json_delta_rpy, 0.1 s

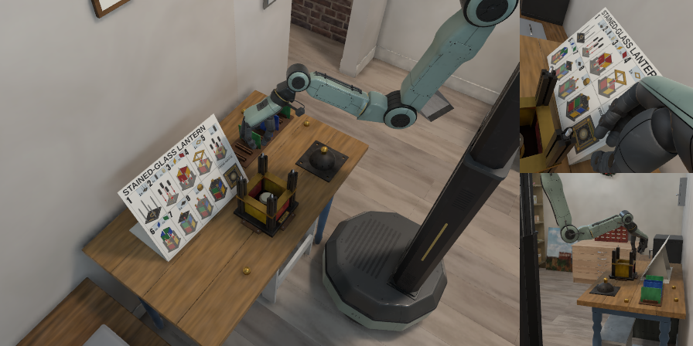R 532 320 212, -5 11 -99, 71 70 4, 16, tips 20 38 148, 31 72 150, 8 73 150, -13 48 80. Base. Camera -16 1113 1285, 34 -51 -79, -82 -57 1

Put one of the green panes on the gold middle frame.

{"arm": {"position": {"x": 9.9, "y": -10.2, "z": -5.1}, "rotation": {"roll": -0.6, "pitch": -0.8, "yaw": 2.9}, "grip": 0.12, "thumb": {"thumb_x": 0.0, "thumb_y": -5.8, "thumb_z": 1.0}, "index": {"index_x": 0.0, "index_y": 1.1, "index_z": 1.4}, "middle": {"middle_x": 0.0, "middle_y": 1.3, "middle_z": 1.3}, "ring": {"ring_x": -0.5, "ring_y": 0.0, "ring_z": 1.2}}}
